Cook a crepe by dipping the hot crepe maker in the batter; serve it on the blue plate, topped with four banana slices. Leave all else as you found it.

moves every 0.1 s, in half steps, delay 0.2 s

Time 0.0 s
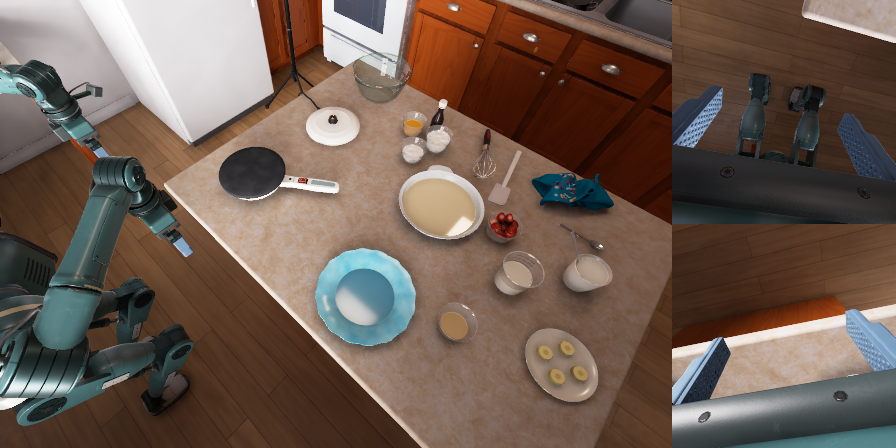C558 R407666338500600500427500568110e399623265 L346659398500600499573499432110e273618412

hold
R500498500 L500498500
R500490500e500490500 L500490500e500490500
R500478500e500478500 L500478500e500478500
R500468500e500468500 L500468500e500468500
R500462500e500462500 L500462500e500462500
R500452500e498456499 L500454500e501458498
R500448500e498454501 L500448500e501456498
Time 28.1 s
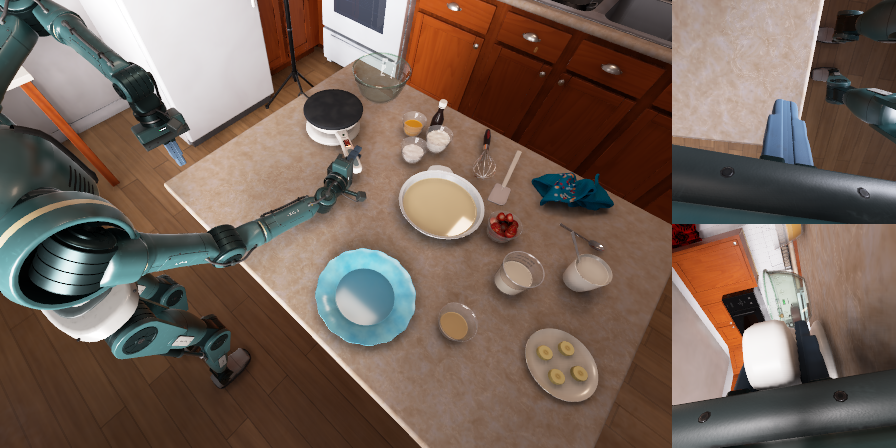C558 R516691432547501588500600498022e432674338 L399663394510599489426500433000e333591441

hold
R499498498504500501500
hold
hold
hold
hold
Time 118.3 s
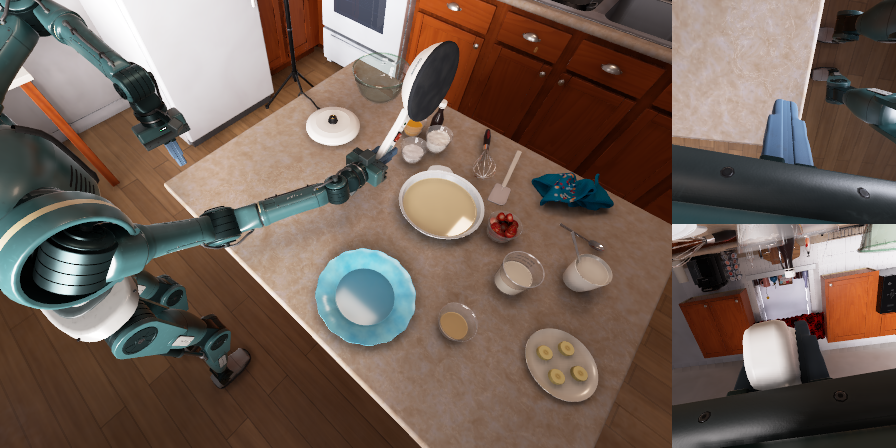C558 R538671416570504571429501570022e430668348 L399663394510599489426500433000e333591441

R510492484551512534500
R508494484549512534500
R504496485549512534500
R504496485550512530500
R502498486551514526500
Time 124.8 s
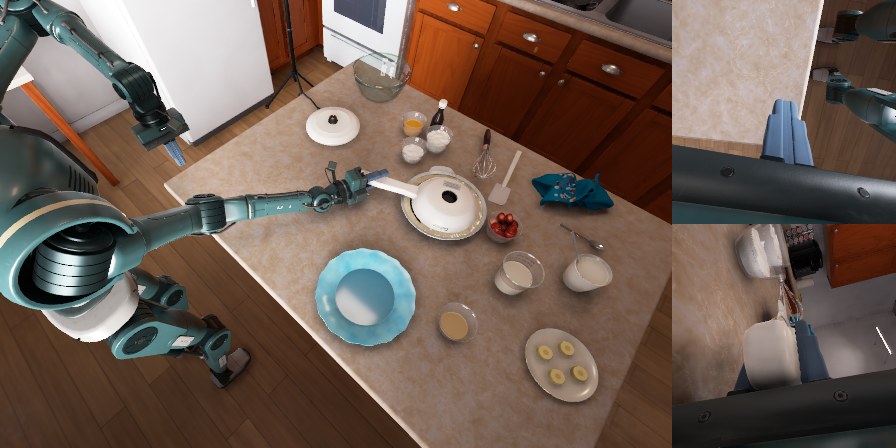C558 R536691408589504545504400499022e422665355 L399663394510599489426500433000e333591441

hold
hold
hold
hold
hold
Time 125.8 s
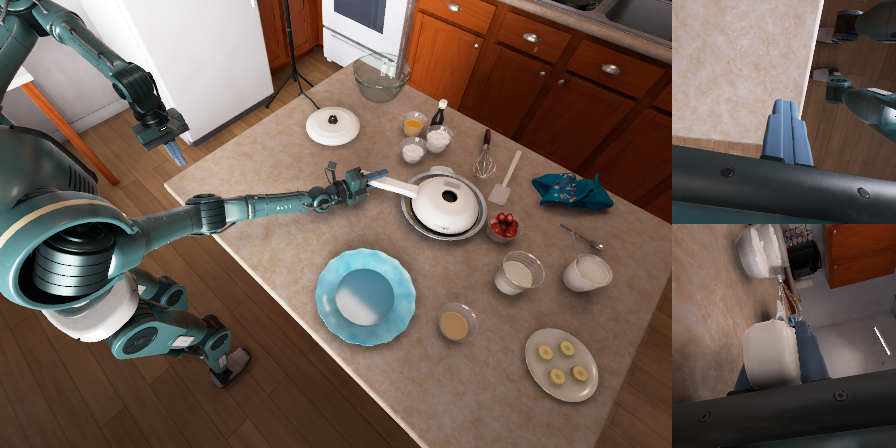C558 R536691408589504545505400500022e422665355 L399663394510599489426500433000e333591441

R496506499
hold
hold
hold
R496506499
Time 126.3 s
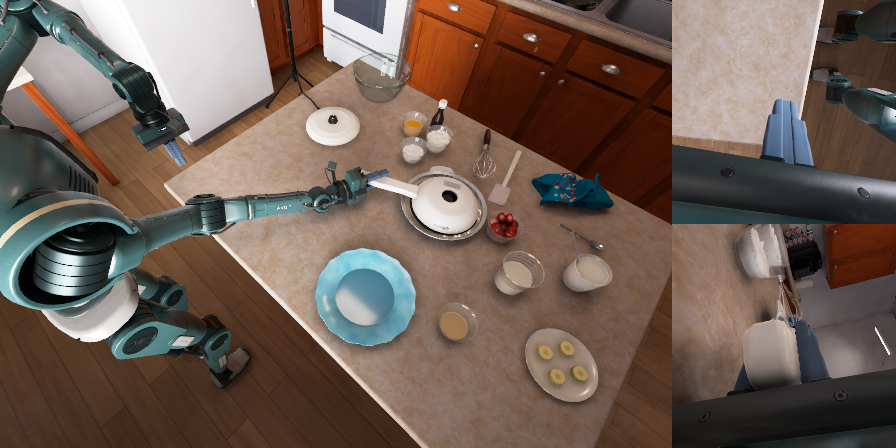C558 R536691408589504545505400499022e422665355 L399663394510599489426500433000e333591441

hold
hold
hold
hold
hold
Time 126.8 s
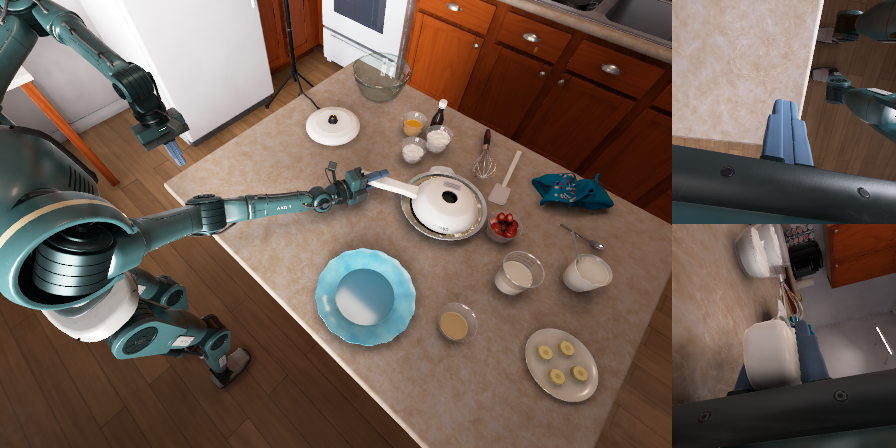C558 R536691408589504545505400500022e422665355 L399663394510599489426500433000e333591441

hold
hold
hold
hold
hold
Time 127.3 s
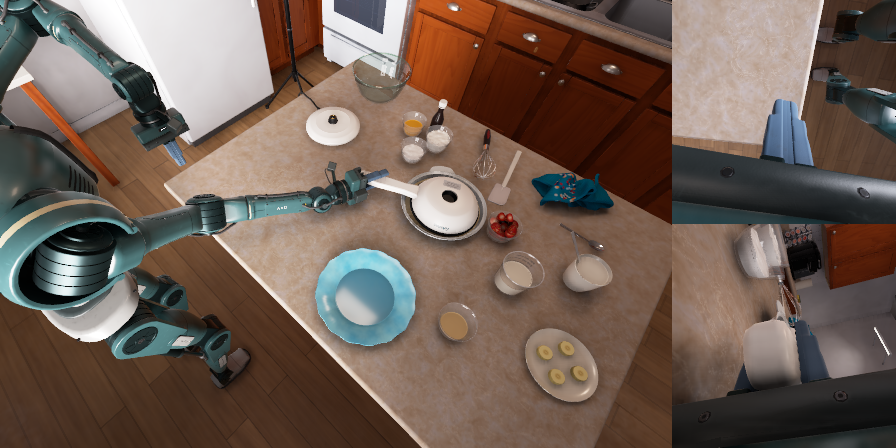C558 R536691408589505545505400500022e422665355 L399663394510599489426500433000e333591441

hold
hold
hold
hold
hold
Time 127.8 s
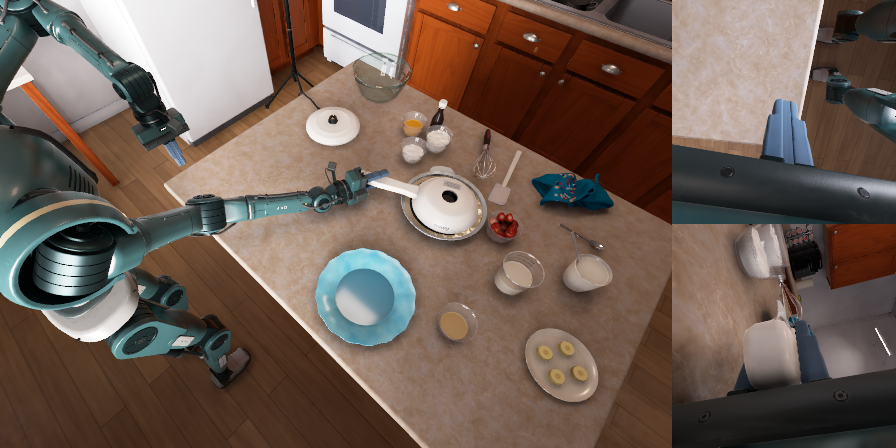C558 R536691408589504545504400500022e422665355 L399663394510599489426500433000e333591441

hold
R498504499
R496502499
R496496499
R496492499
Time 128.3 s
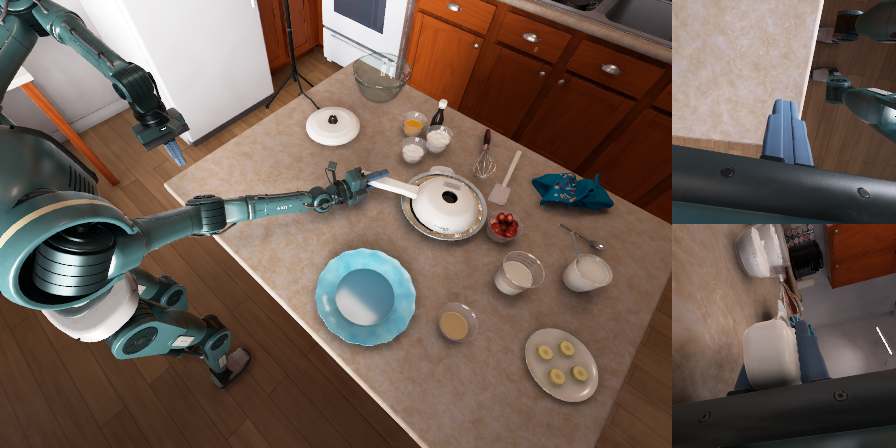C558 R536691408589504545505400500022e422666355 L399663394510599489426500433000e333591441

R498484499
R498474499
R501464498
R501456496
R503450495e519548428
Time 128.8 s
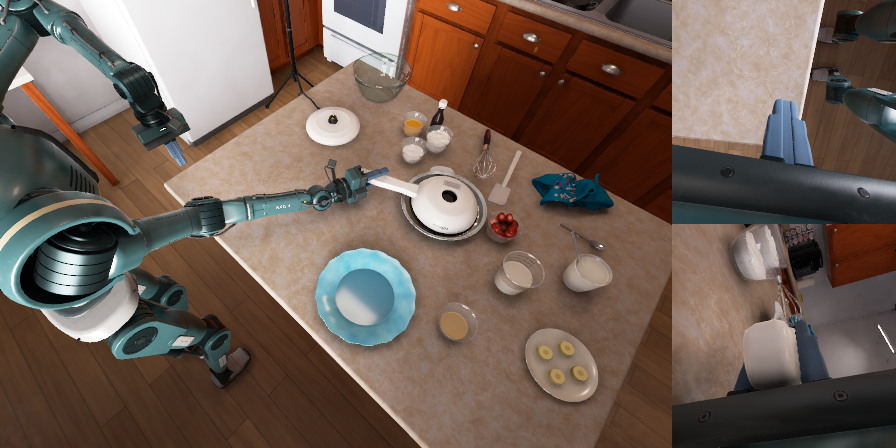C558 R536689408589505545507400497022e420667354 L399663394510599489426500433000e333591441

R499450498e533554416
R492450498e530538427
R488438499e519522453
R493448496e514514471
R497462495497498489500e506506487
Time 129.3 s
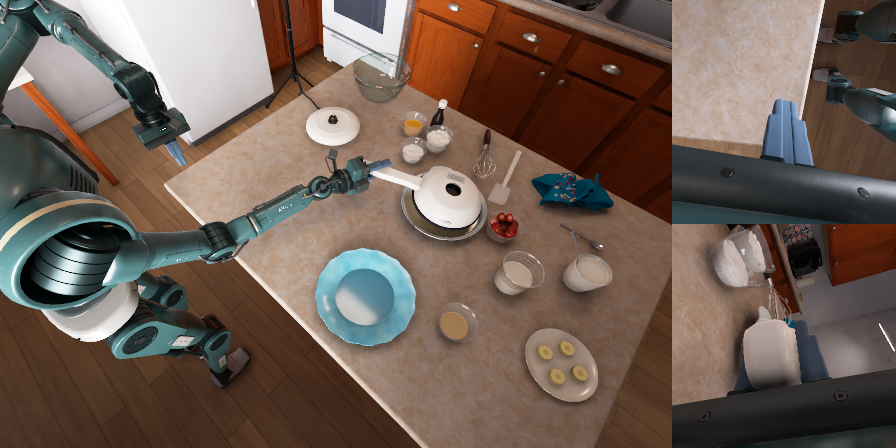C558 R536680408590506544508400497022e426675341 L399663394510599489426500433000e333591441

R499476498e501502496
Re496500501
Re495500505
Re495500505
Re495500505
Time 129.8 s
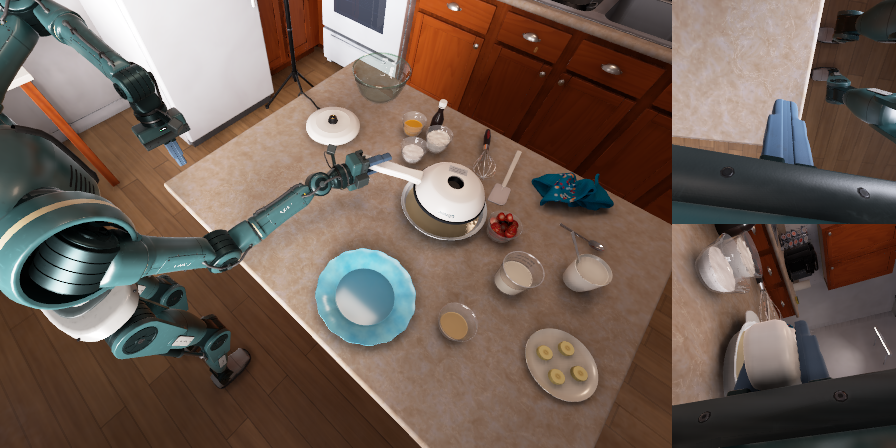C558 R536675408589505545507400498022e429677336 L399663394510599489426500433000e333591441

hold
hold
hold
hold
hold
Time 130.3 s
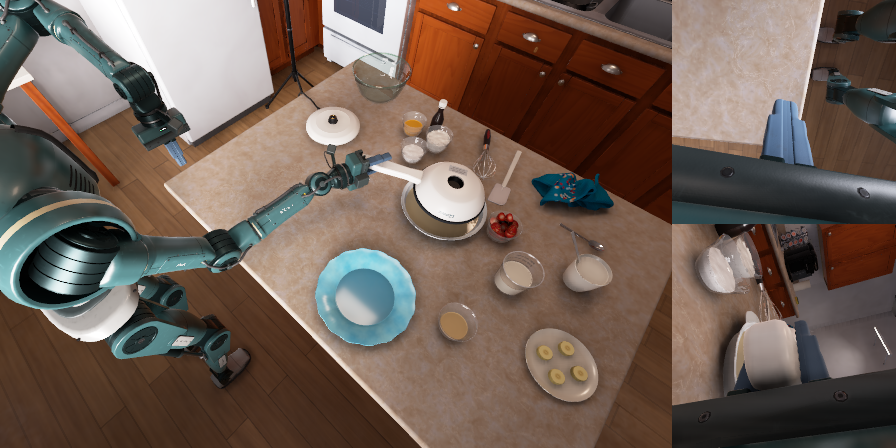C558 R536675408589505545507400498022e429677336 L399663394510599489426500433000e333591441

hold
R497490495
hold
hold
hold
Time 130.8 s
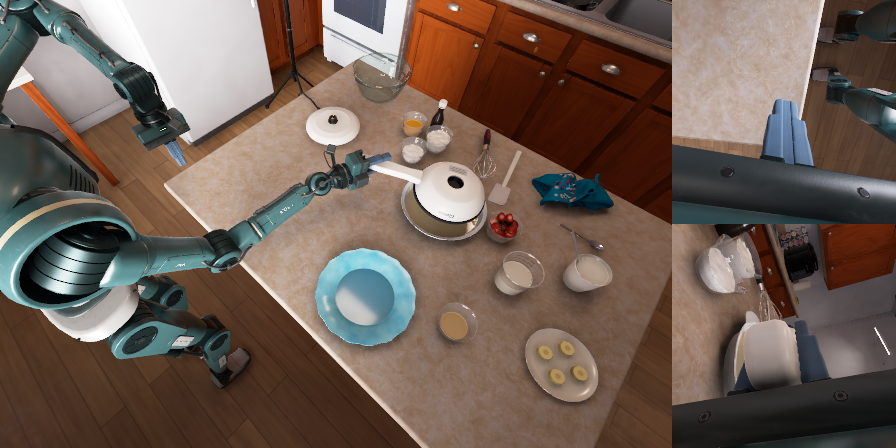C558 R536675408589505545507400498022e429677336 L399663394510599489426500433000e333591441

hold
hold
hold
hold
hold
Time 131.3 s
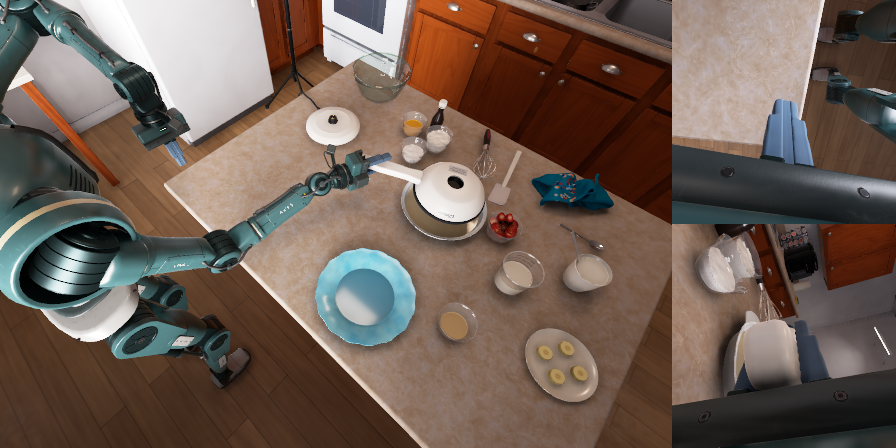C558 R536675408589505545507400498022e429677336 L399663394510599489426500433000e333591441

hold
R499494498
R498498499494498492500
R498494499483496485500
R502484499469492475500
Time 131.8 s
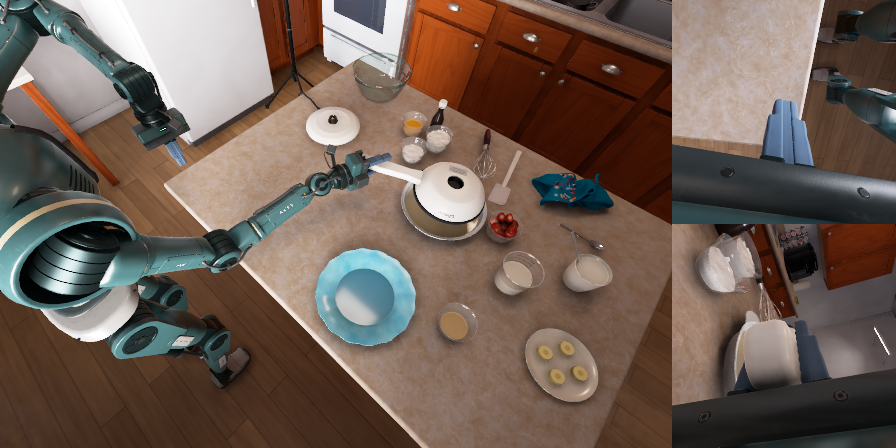C558 R536676408589505545507400498022e429677336 L399663394510599489426500433000e333591441

R506476500455488465500
R508474502446488461500
R508476502444488460500
R506476502444488460500
R506478502445486459500
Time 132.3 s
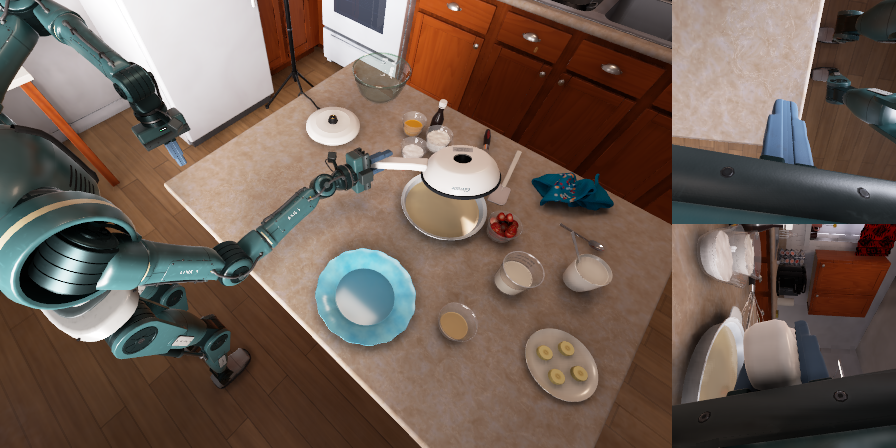C558 R537674409585503552485406531022e437677328 L399663394510599489426500433000e333591441

R503478503446488455500
R500482506448488453500e547472465
R497482510450488454500e541470469
R496484507450488454500e533474476
R494486509452488454500e525478482
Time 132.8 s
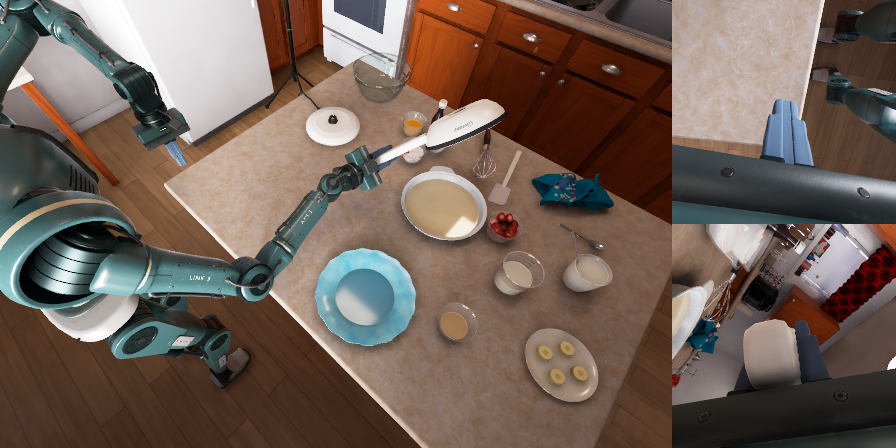C558 R538671411579503562451442565022e451671315 L399663394510599489426500433000e333591441

R492488508455488453500e523480485
R491488510457488451500e520478489
R489490511457490451500e515482491
R486490513459490452500e511488497
R482494514461488451500e507494498
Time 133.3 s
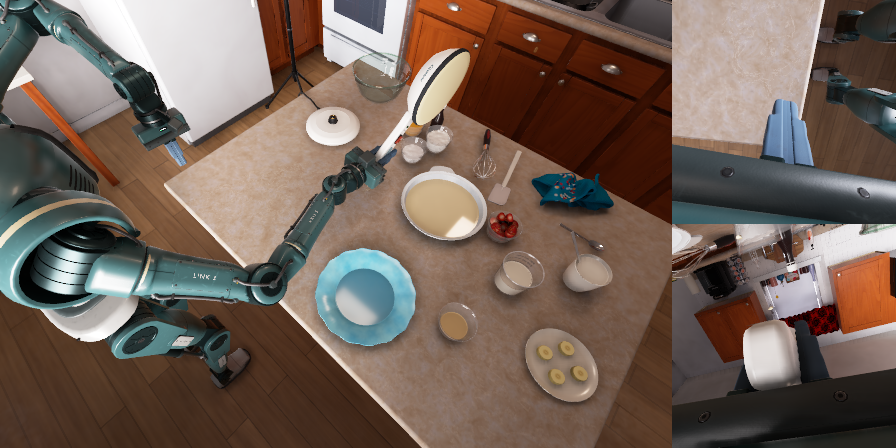C558 R537670413571503571429499571022e461662309 L399663394510599489426500433000e333591441

R479494515464488449500e502496499
R479496515468490450500e502496501
R479498515469490453500e501496502
R475500518471490453500e499500502
R472500520472492451500e498500506
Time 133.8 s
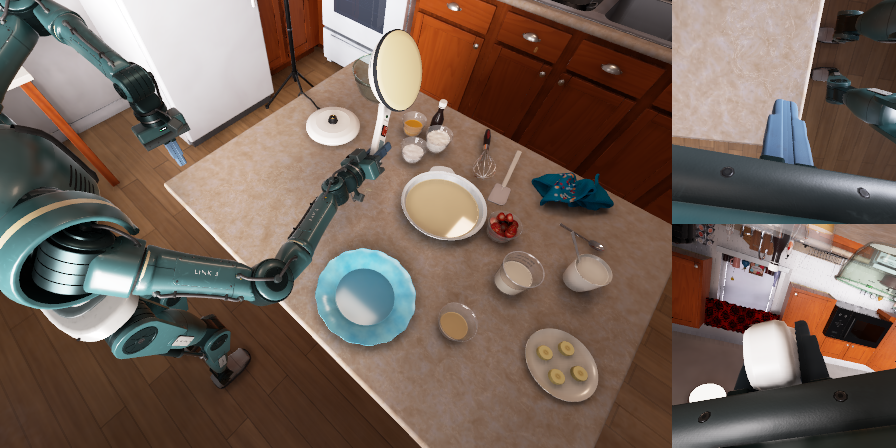C558 R533671417563503577433551553022e465657308 L399663394510599489426500433000e333591441

R468502519476492450500e495506505
R466502518476490450500e495506505
R466506520478490451500e494506507
R468506520478490451500e497498505
R468504519480492458500e499498504
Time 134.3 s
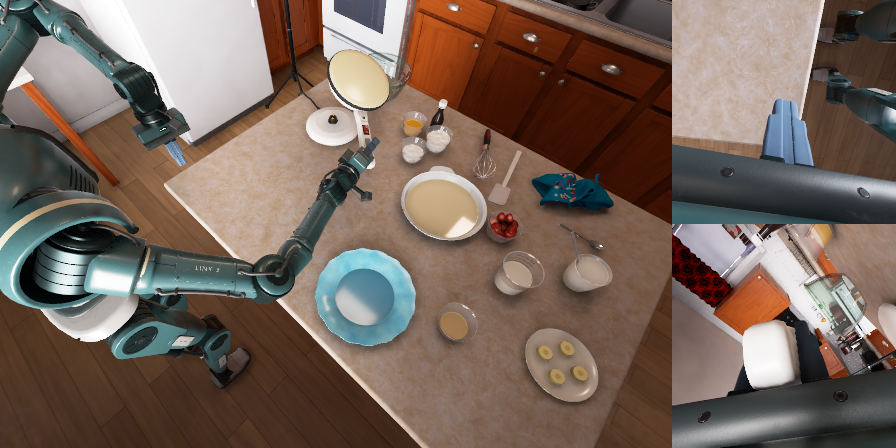C558 R526674422554501584466592520022e465656309 L399663394510599489426500433000e333591441

R474502514486494467500e499498502
R481498508495496478500
R486494505501496488500
hold
hold
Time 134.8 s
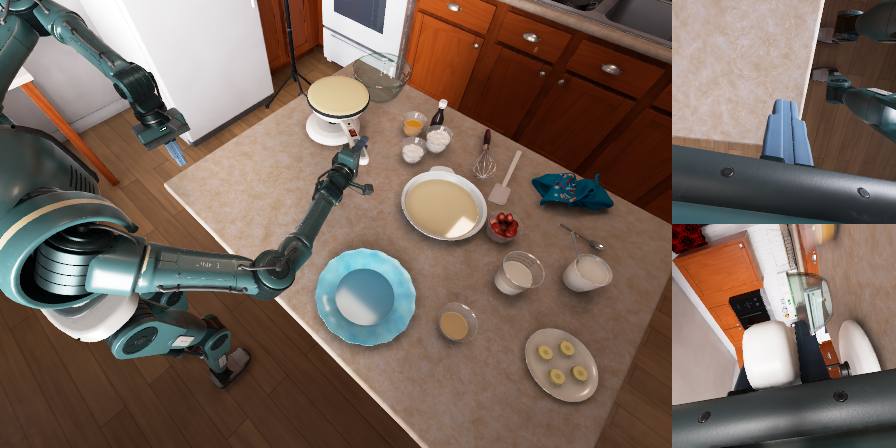C558 R520677426547502588499600499022e466655311 L399663394510599489426500433000e333591441

hold
hold
hold
hold
R488500505
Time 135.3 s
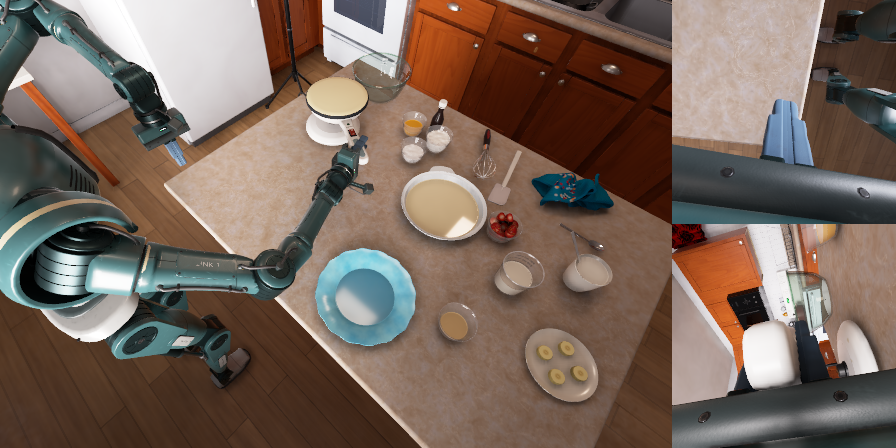C558 R520677426547502588500600498022e466655311 L399663394510599489426500433000e333591441

R482508514508502502500
R478520521
R478526519
R482524512
R493514504
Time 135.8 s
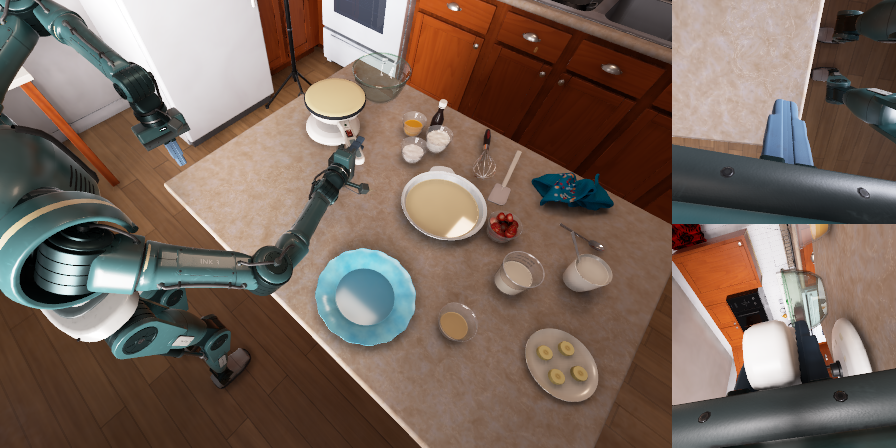C558 R517681430548502588500600498022e464657314 L399663395510599489426500433000e333591441

R498502499
hold
R497494497507500504500
hold
hold
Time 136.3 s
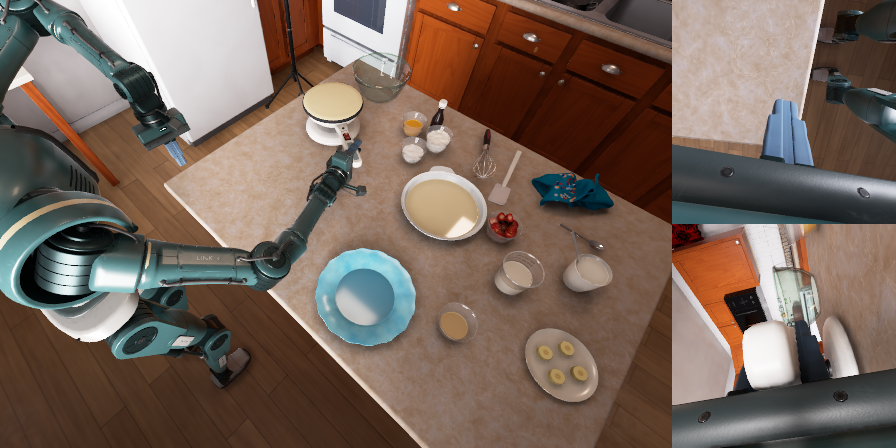C558 R516685431548502588500600498022e463658317 L399663394510599489426500433000e333591441

R496492499
hold
hold
hold
hold
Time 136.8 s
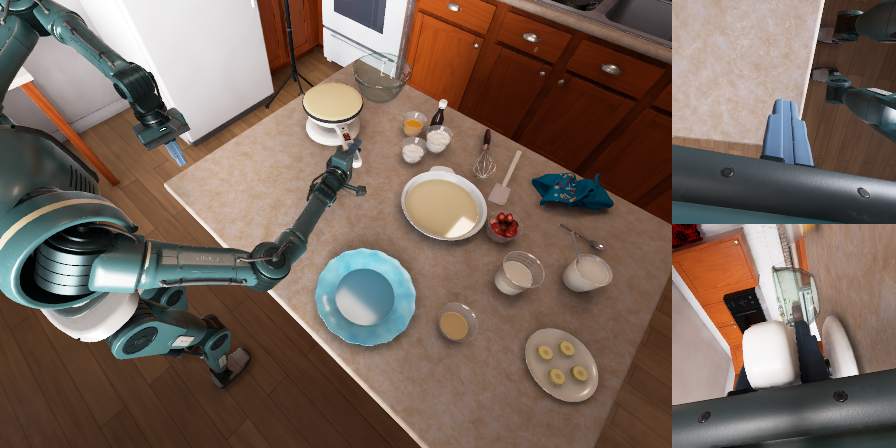C558 R516685431547502588499600498022e463658317 L399663394510599489426500433000e333591441

R496496499
R497500497
R497502497
R497504497
R496504499
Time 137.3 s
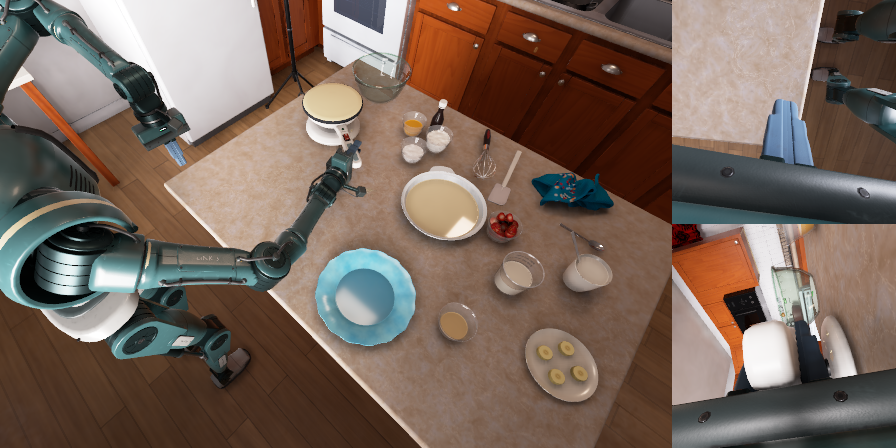C558 R516686431547502588500600498022e462658317 L399663394510599489426500433000e333591441

R498506499
R498504499
R498504499
R496506499
R497506497
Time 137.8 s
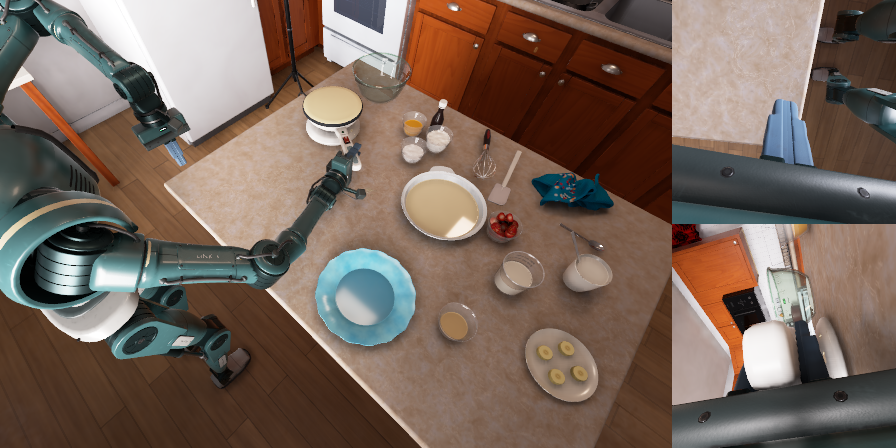C558 R516688431547502588500600498022e462658318 L399663394510599489426500433000e333591441

R496504499
R498506499
R498506499
R499506498
R499498498
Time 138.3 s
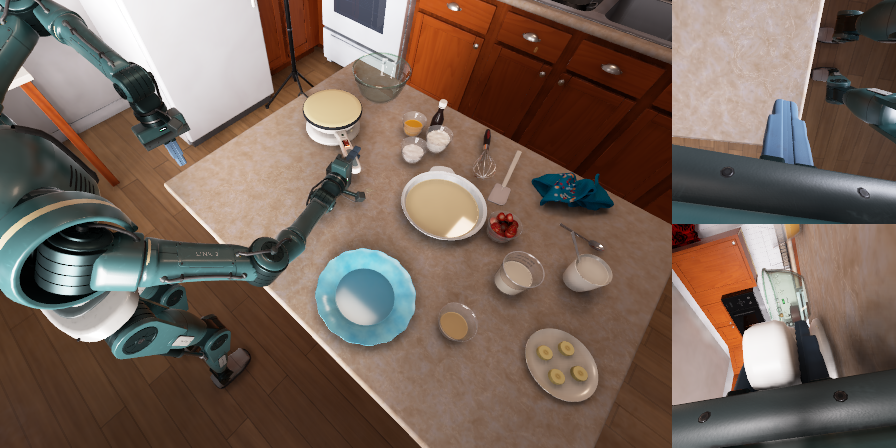C558 R516691431547502588500600498022e461659320 L399663394510599489426500433000e333591441

hold
hold
hold
hold
hold
